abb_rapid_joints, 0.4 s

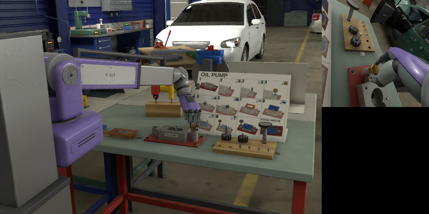R joints 15 80 212 -31 -99 121, 638 -264 73, 0 0 -100, -72 -69 0, 8, tips 13 28 122, 15 71 123, 7 32 69, -8 29 64, -17 31 57. Torso joints 659. Base. Camera -775 -639 563, 90 34 -27, 34 -94 -3
MoveAbsJ [15.1,79.6,211.7,-31.4,-99.3,121.2], vmax, fine, tool0;
g_MoveTo 8.4;
Set_thumb [12.8,28.3,121.7];
Set_index [14.9,71.4,122.9];
Set_middle [6.8,32.1,69.4];
Set_ring [-7.5,29.0,64.3];
Set_little [-17.0,30.9,56.6];
Set_torso [659.1];
Set_base [0.0,0.0,0.0];

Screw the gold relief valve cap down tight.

MoveAbsJ [14.4,78.8,159.1,-37.1,-83.4,99.5], vmax, fine, tool0;
g_MoveTo 11.4;
Set_thumb [13.3,25.0,121.8];
Set_index [14.9,74.2,123.0];
Set_middle [6.7,32.1,70.0];
Set_ring [-7.6,29.0,64.3];
Set_little [-16.6,30.9,57.1];
Set_base [0.1,0.0,0.0];
